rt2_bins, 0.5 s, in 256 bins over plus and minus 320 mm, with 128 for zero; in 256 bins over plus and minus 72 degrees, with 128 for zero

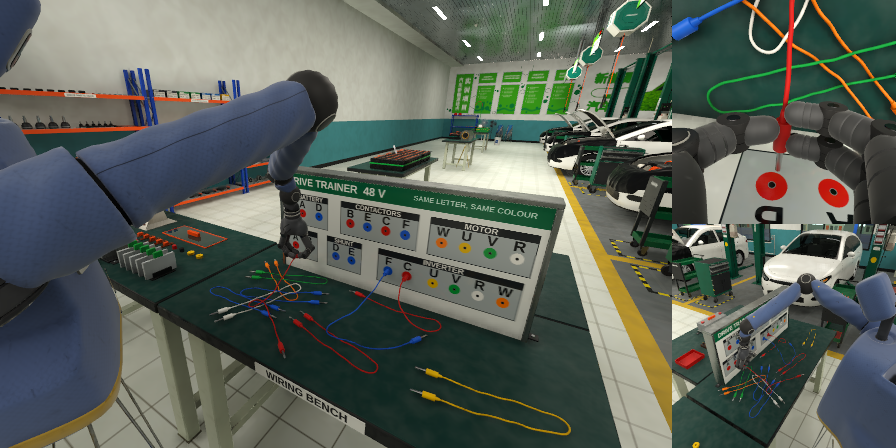R 743 295 106, 11 7 -99, -51 86 0, 4, tips 0 -15 159, 15 10 160, -15 13 161. Base. Camera 257 -688 642, 53 78 -34, 83 -56 1

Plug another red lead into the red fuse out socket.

0 136 132 129 126 132 122 255 128 128 128 128 128 128 128 128 128 128 128 128
